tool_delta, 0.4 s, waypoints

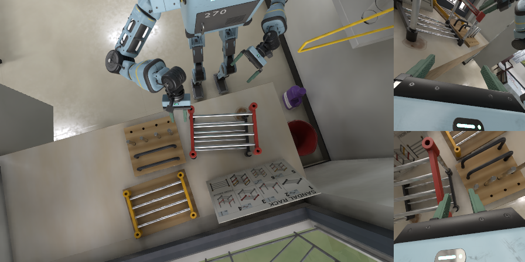R -83 965 212, 3 84 -54, -100 1 -4, 43. L 216 1078 476, -69 24 -68, -71 -38 59, 110. Base. Camera 1190, -1 99 16, 100 1 0

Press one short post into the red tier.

R464550548500505502500 L500500501500500501500 B500500500
